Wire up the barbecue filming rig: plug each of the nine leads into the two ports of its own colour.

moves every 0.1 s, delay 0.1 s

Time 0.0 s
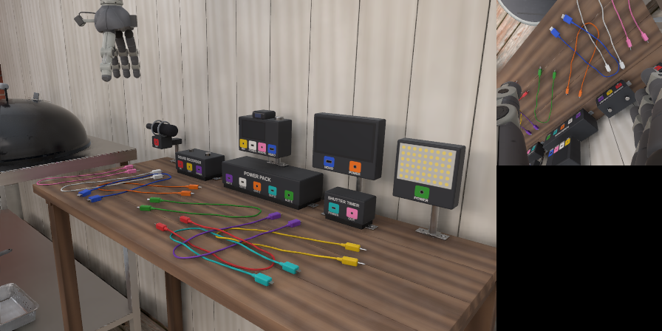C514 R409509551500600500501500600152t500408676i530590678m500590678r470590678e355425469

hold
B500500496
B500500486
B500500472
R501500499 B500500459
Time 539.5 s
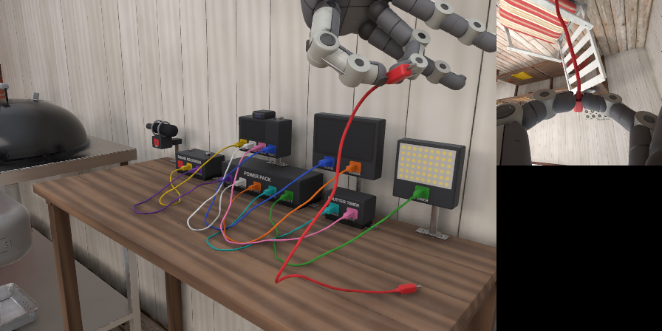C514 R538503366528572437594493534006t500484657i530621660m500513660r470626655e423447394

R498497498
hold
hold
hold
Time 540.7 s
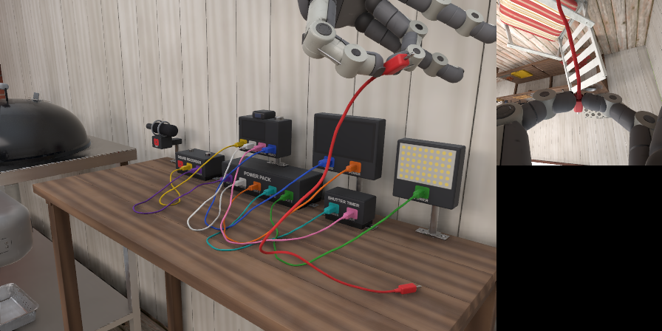C514 R538502365528572436594493534006t500484657i530621660m500513660r470626655e420445394

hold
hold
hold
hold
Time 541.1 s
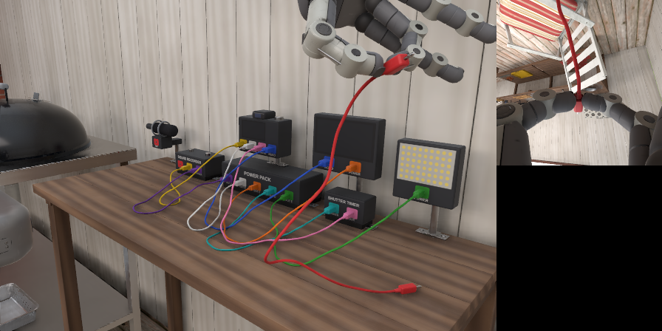C514 R538502365528572436594493534006t500484657i530621660m500513660r470626655e420445394

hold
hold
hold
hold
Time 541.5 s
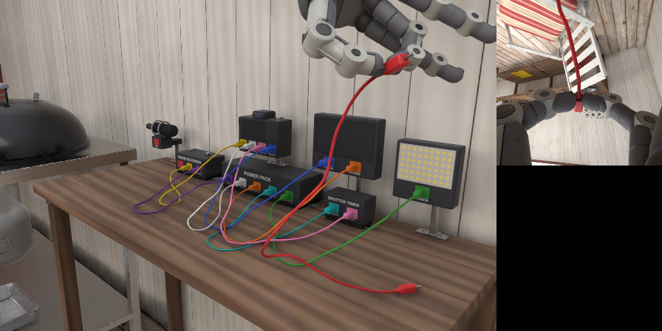C514 R538502365528572436594493534006t500484657i530621660m500513660r470626655e420445394

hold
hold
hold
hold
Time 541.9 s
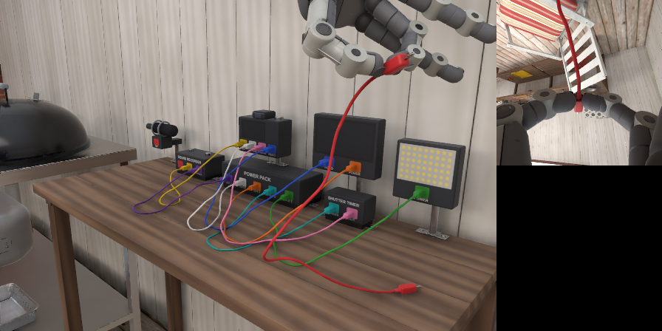C514 R538502365528572436594493534006t500484657i530621660m500513660r470626655e420445394

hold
R491495493500497500500
R480489487500492500500
R468483482502488500500
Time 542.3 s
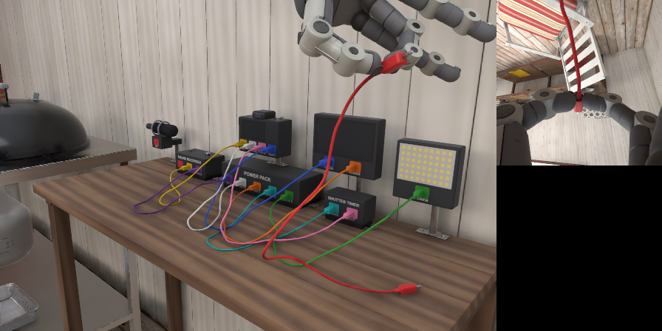C514 R535501363530572437592494538006t500484657i530621660m500513660r470626655e418444394

R462482481503485500500
R462485484503483501500
R464489489503483502500
R467491492503484502500
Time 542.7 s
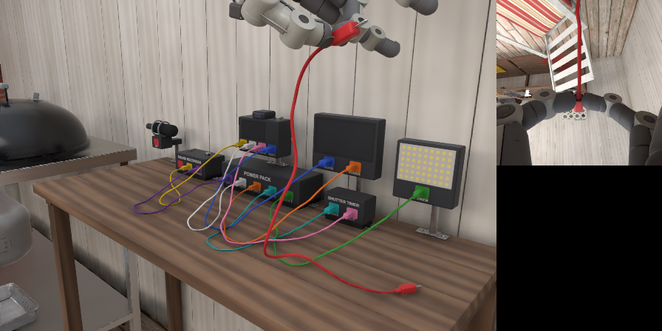C514 R519494356544574449581493558006t500484657i530621660m500513660r470627655e394436402

R468493495504484503500
R468497501505482504500e471500517
R469500506505480504500e472501507
R468502509506478505500e473501502
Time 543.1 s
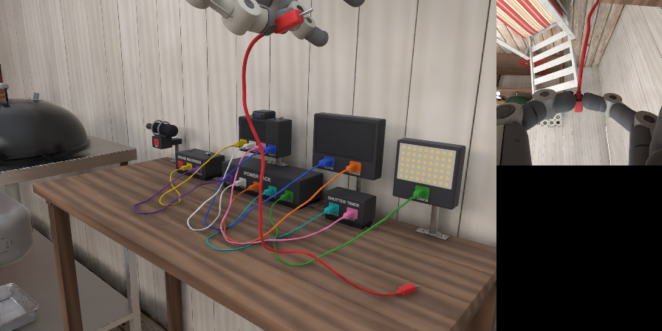C514 R505492356552578465563492577006t500484657i530621660m500513660r470627655e379435414

R468507516507477508500e481501498
R471513525507474511500
R474518533507472514500
R476523540507472517500
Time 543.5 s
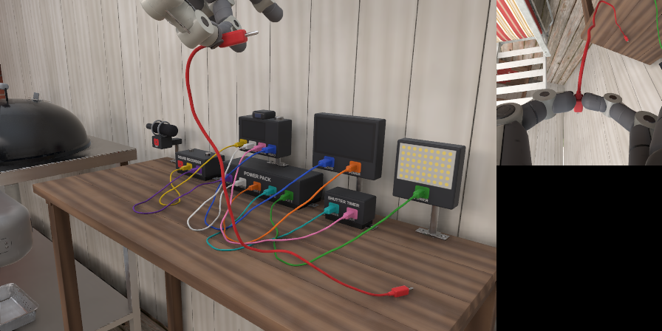C514 R491496364551586492531491595006t500484657i530621660m500513660r470627655e369436415

R477526546506472518500
R479527548504472518500
R479527549503472517500
R478526549502473515500
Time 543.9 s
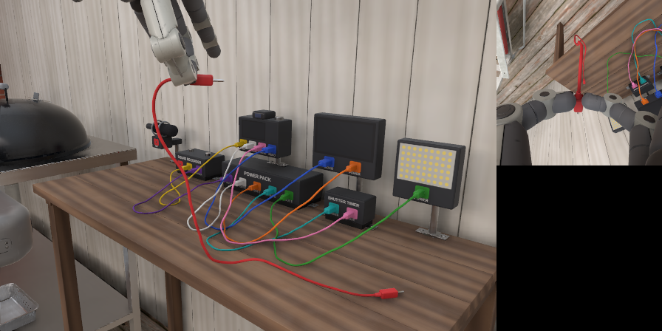C514 R481507385527595515492487599006t500484657i530621660m500513660r470627655e370435412

R477525549501474513500
R476523549501474510500
R475522549501475508500
R474520548501476508500
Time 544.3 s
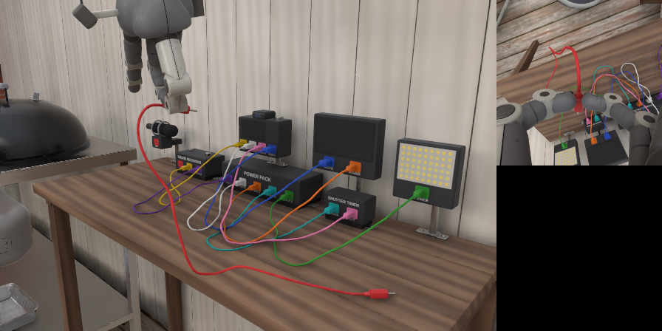C514 R470517406504598522456482588006t500484657i530621660m500513660r470627655e372435411

R473518548501476508500e503500503
R473517548501475507500
R471515548502475507500
R470513547502476507500
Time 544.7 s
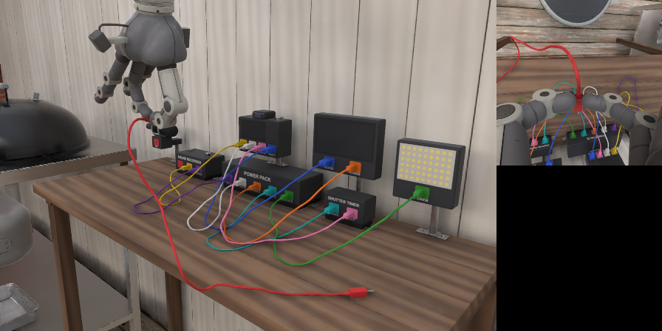C514 R458526428486597520428476565006t500484657i530621660m500513660r470627655e372435411

R472510543501479507500
R477507536500483505500e508500496
R479505530501486504500e508500494
R478504529501487504500e508500495
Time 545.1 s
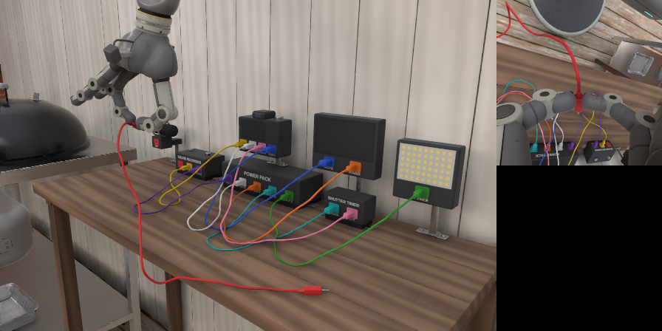C514 R446530446472595514414468541006t500484657i530621660m500513660r470627655e374435410

R474503535501485504500e508500498
R468503542501483504500e508500501
R464501544502484504500
R462499543503485503500
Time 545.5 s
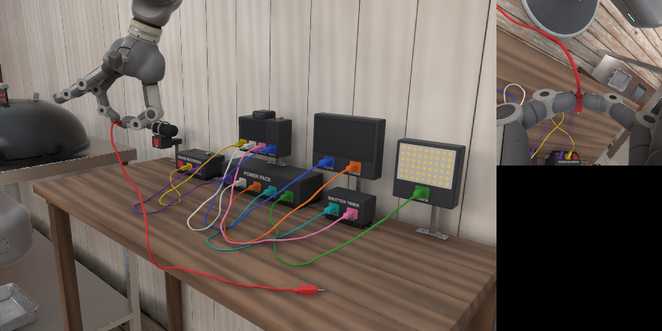C514 R433531462464593507409463519006t500484657i530621660m500513660r470627655e378435409

R461496542506486503500
R460494541508487503500
R460493540509489503500e499500497
R461491539510492503500
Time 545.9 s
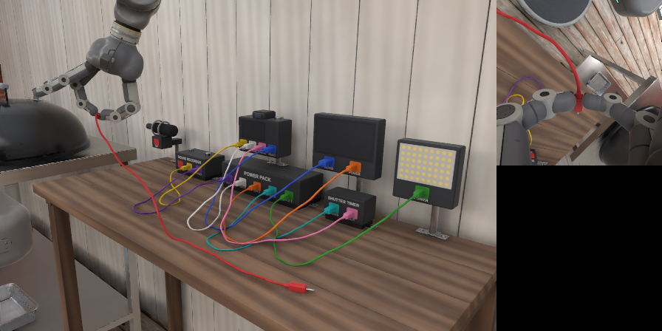C514 R416529481459591506409459496006t500484657i530621660m500513660r470627655e378435411

R459489542512493504500
R461487542512496504500
R464486542511500503500
R466484542510503502500
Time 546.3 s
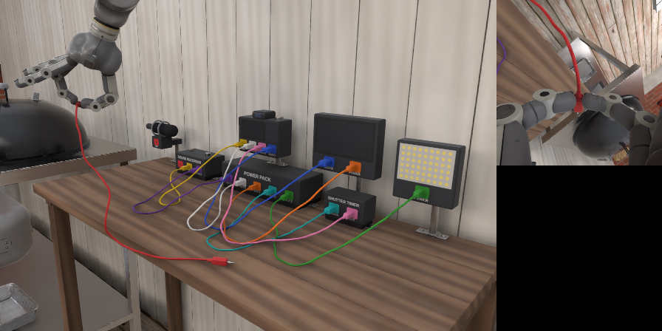C514 R398525500454587516412456481006t500484657i530621660m500513660r470627655e378435410

R467483543511505501500
R468482544512507499500
R470480544513508497500
R472478545513508496500
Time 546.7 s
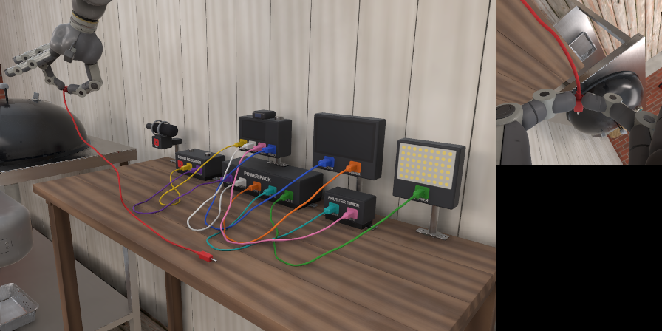C514 R384517519456584532410460481006t500484657i530621660m500513660r470627655e376435410

R474477546513509495500
R476476547514509493500
R479474547513509493500
R483472548513510493500
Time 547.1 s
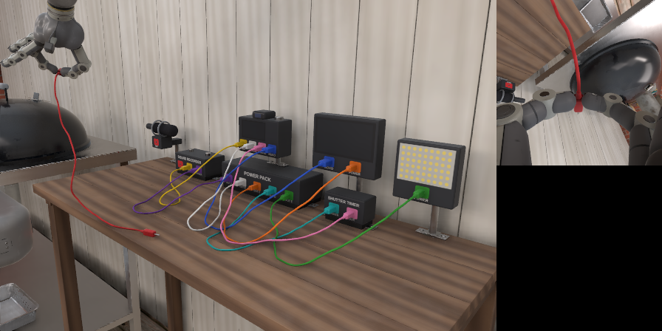C514 R372507540469580552405472486006t500484657i530621660m500513660r470627655e374435409

R488472549512510493500
R491471548511510493500
R495472544509510494500
R499473540508510495500
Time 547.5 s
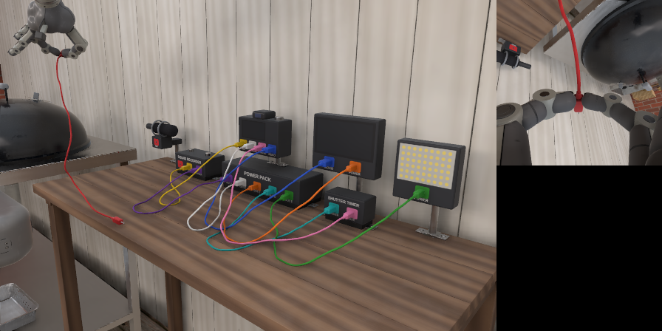C514 R367497559483574565402482495006t500484657i530621660m500513660r470626655e377435416

R502474538508511495500
R504475536507512495500
R506476535506512495500
R509474537505513494500
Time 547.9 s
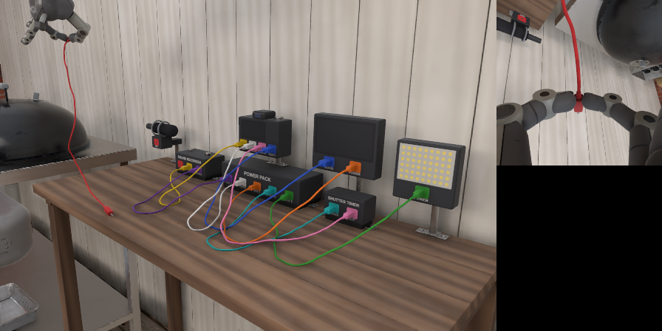C514 R367485578502568573401491511006t500484657i530621660m500513660r470627655e383437428

R512470540505515493500
R513473537504514493500
R512479529503511495500
R510485517503508497500
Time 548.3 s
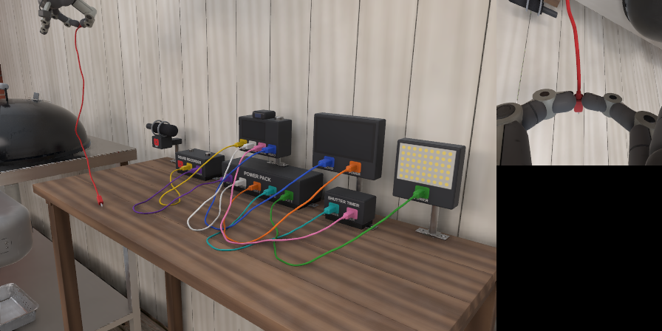C514 R372473594522564574404499529006t500484657i530621660m500513660r470627655e383443446

R506493506
hold
hold
hold
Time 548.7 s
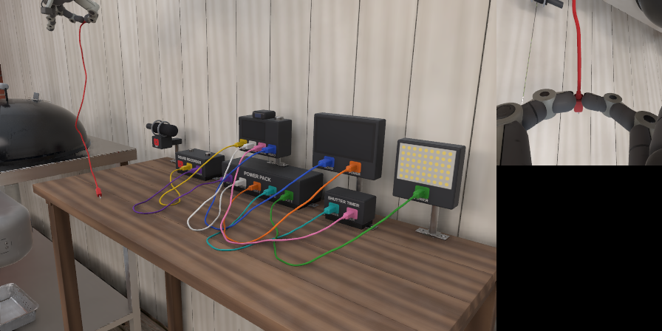C514 R374471597527562574406500534006t500484657i530621660m500513660r470627655e381446452

hold
R501499500
R501498500
R501499500
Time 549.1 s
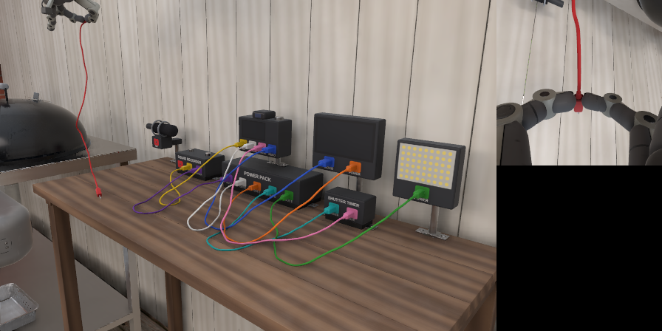C514 R374471597527562574406500534006t500484657i530621660m500513660r470627655e382446452

hold
hold
hold
R501511499499502500500
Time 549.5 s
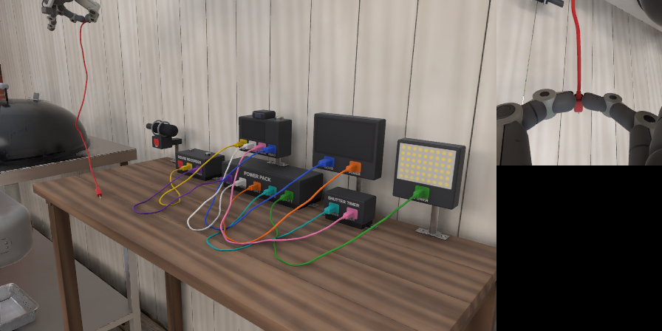C514 R374471597527562574406500534006t500484657i530621660m500513660r470627655e382446452

R502524497497504500500
R503538495495506501500
R505548493494508502500
R507552492493508502500
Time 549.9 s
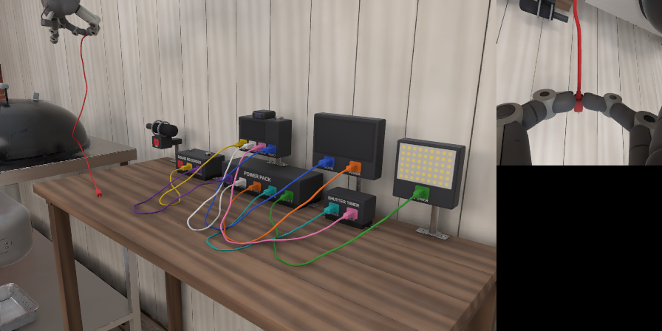C514 R375483595531566569409501541006t500484657i530621660m500513660r470627655e381446453

R508552491493507502500
R510551489493507502500
R511550487493507503500
R513549486493507503500
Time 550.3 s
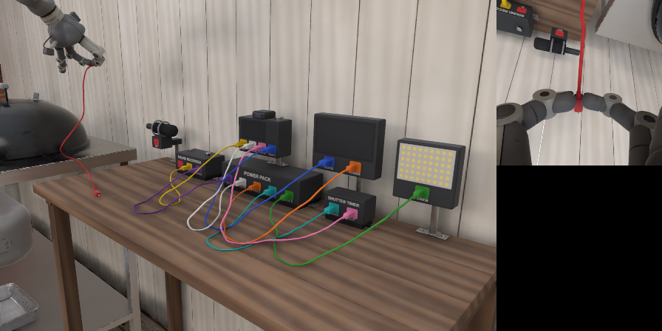C514 R379507590536573558414502551006t500484657i530621660m500513660r470627655e381447455

R515549485493507503500
R516547484493506503500
R517546484493506503500
R519546482493506503500
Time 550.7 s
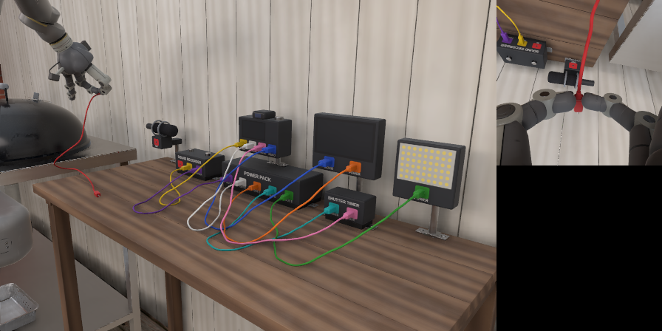C514 R386529583538580546419504559006t500484657i530621660m500513660r470627655e383449458

R521546482493506503500e512505508
R522544482494506503500
R524543482494506504500
R525543486494505504500
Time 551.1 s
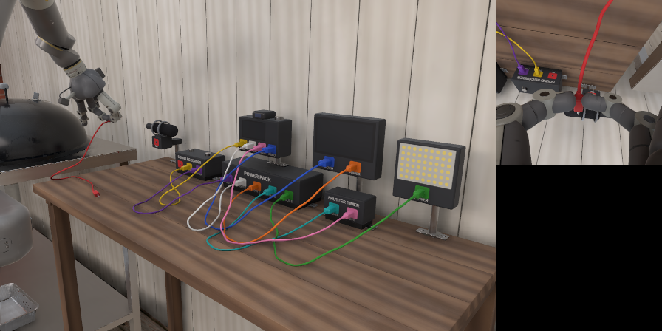C514 R395549575537586534425506566006t500484657i530621660m500513660r470627655e387451462

R528543490494504503500
R531542496494503503500
R533541500495502503500
R535539506496501502500
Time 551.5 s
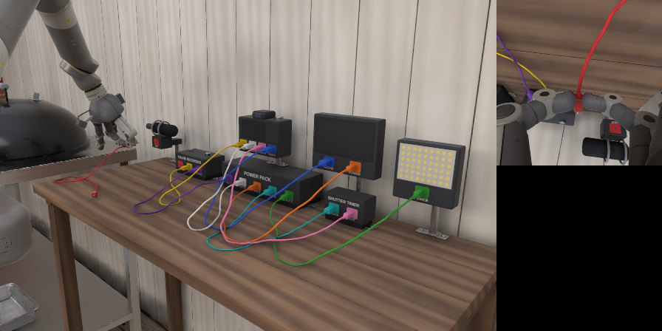C514 R408569571535591524429509570006t500484657i530621660m500513660r470627655e393457468

R536537511496501501500
R537532518497501501500
R536526522498500501500
R528516521
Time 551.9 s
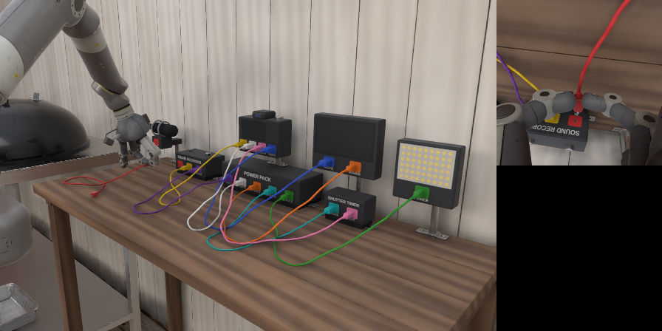C514 R424584577533593518430512570006t500484657i530621660m500513660r470627655e402469478

R519507517
R509501509
hold
R500499500
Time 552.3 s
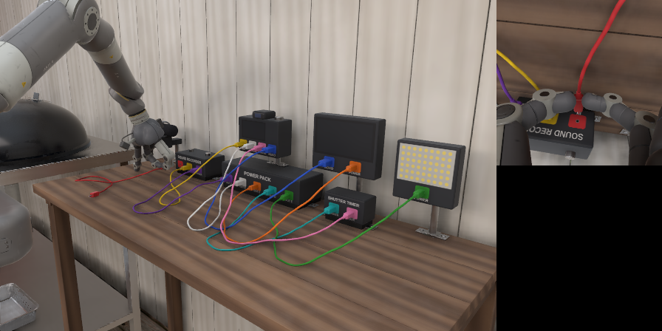C514 R431588583533593518429512570006t500484657i530621660m500513660r470627655e406477483

hold
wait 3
R499500500
hold
hold
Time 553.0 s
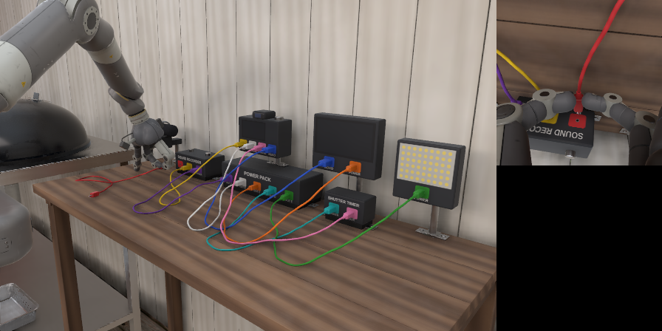C514 R431588583533593518429511570006t500484657i530621660m500513660r470627655e406477483

hold
R505500504
R510500509
R510500509
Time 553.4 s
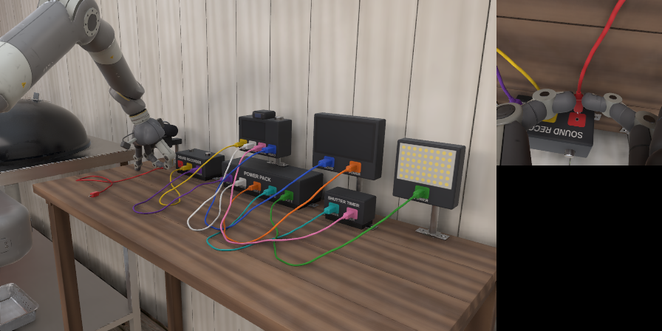C514 R432588584533593518429511570006t500484657i530621660m500513660r470627655e406478484

R508500507
R505499506
R505500505
R505500505
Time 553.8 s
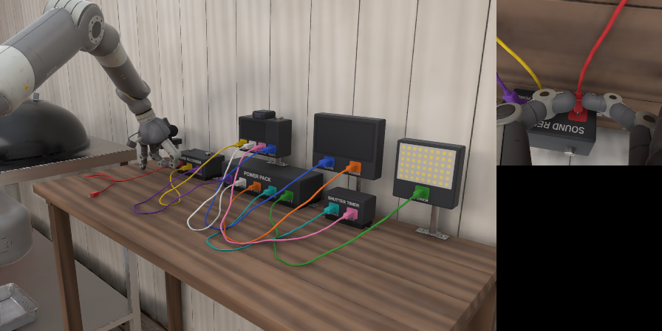C514 R436588588533593518429511570006t500484657i530621660m500513660r470627655e408481486

R505500505500500499500
R506500506
R508501507
R508502507501499500500
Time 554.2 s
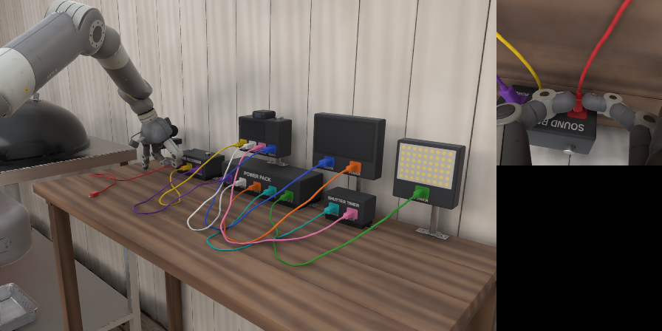C514 R437588589533593518429512570006t500484657i530621660m500513660r470627655e408483487

R509501507
R509500507
hold
R503501501
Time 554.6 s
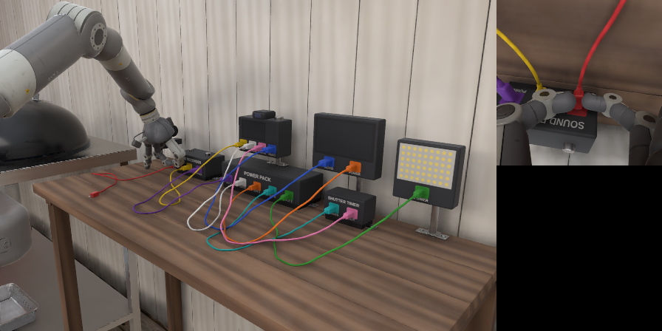C514 R439588591533592519429511569006t500484657i530621660m500513660r470627655e408485487

R501500499i500506495
Rr500502497
hold
Rr500503496
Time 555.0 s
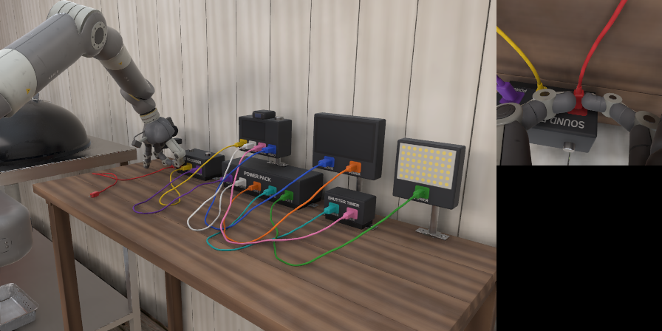C514 R439588591533592519429511569006t500484657i530624658m500513660r470626656e408484487

Rr500506494
Rt500509496i500501499m500485492r500505495
R501500500t500503499m500495498r500501499
Rt500499500i500500501m500501500r500498502
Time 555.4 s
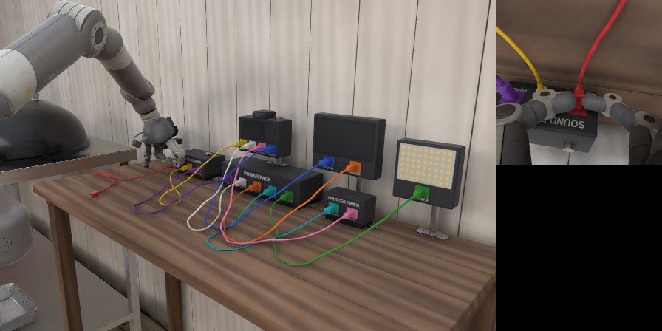C514 R439587591533592519429511569006t500484657i530624657m500513660r470627655e409484487

R501500500t500498500m500502500
R500500499t500496500m500503500
R496501496499500500500r500499500
R492502492499500499500i500502498r500499500
R493501494t500500499
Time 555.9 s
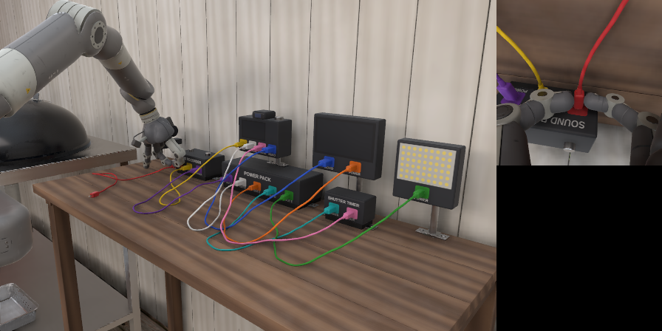C514 R438588590533592519429512569012t500481657i530622659m500516660r470625657e408484487

Rt500501500m500501500r500503497
Rt500500501
Rt500500501
Rt500504501m500495500
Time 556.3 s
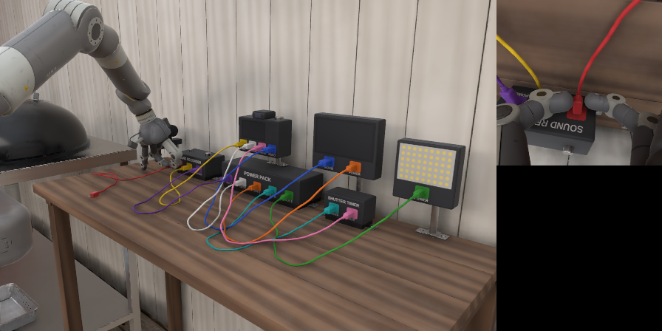C514 R436588588534592518429513569014t500480657i530622660m500517660r470620661e407482486

Rt500505500
Rt500505500m500495500
Rt500504500m500495500
Rt500499500m500499500
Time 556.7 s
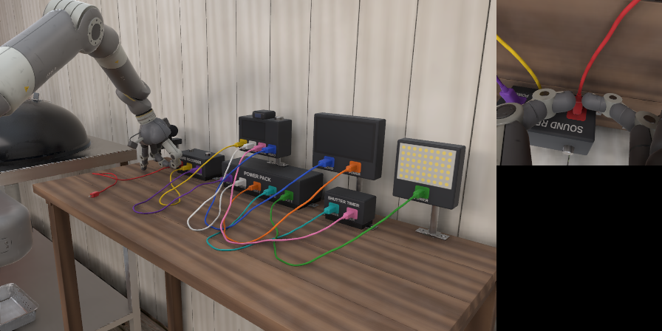C514 R436588588534592518429513569007t500483658i530622660m500513660r470620661e407482486

Rt500508494i500501499m500484490r500503498
Rt500518487i500497502m500471477r500499501
Rt500522484i500494505m500466472r500495504
Rt500519487i500491507m500470477r500491507
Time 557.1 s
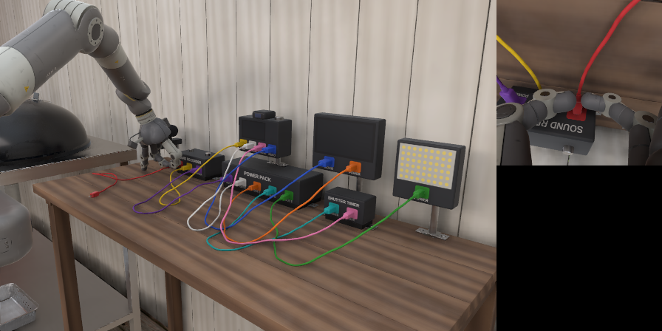C514 R436588588534592518429513569005t500484658i530618663m500513661r470621661e407482486

R502500501t500517489i500491506m500472481r500491506
R503500503t500514491i500492505m500476484r500492506
R505500504t500517489i500496503m500473481r500492505
R507502506t500519487m500469477r500492505
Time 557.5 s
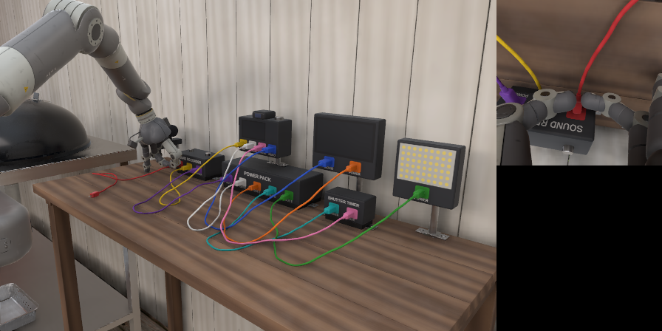C514 R436588589534592519429512569005t500484658i530606671m500512661r470611668e407482487

R508503507499500499500t500522485m500466473r500496503
R509503508t500524483i500501499m500463469r500496502
R508503507t500526480m500461465
R506502505r500499500
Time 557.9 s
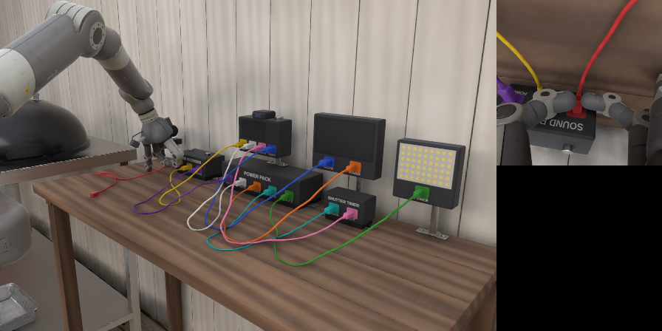C514 R437588590533593518429512569005t500484658i530607671m500512661r470603673e408484488

R503502502r500498501
R501502500r500496502
R501502499
hold
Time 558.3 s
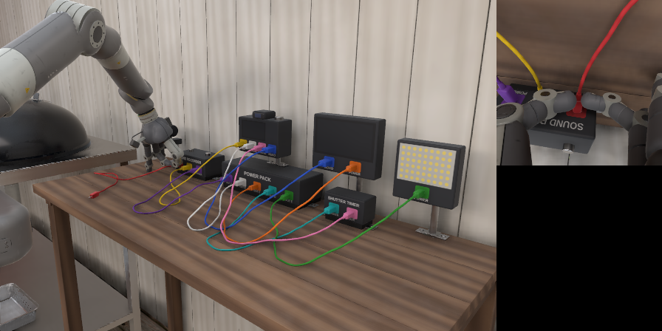C514 R437588590533592519429512569005t500484658i530607671m500513661r470600674e408483487

hold
R501501500t500514491i500501500m500477485
R500499499t500500499m500499500r500501500e501502500
R496498495t500498500m500501500
R490495488499501499500t500497500i500502499m500503500
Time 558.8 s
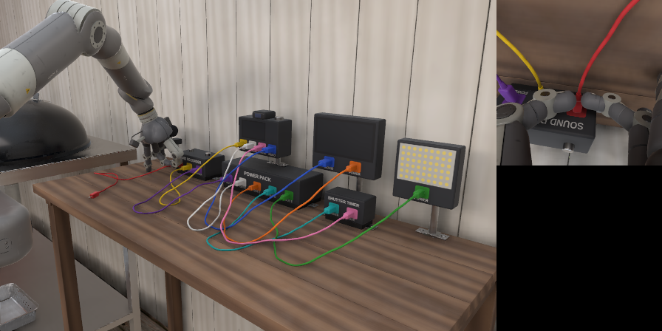C514 R437587589534592518429512569005t500484658i530607671m500513661r470599675e408483487

R478485477500505500500t500495501i500504498m500504500
R468477467501512500500t500496500i500505497m500506500r500508495
R464479462501523501500i500509493m500504499r500516489
R464488462501533502500i500511491m500502499r500517488
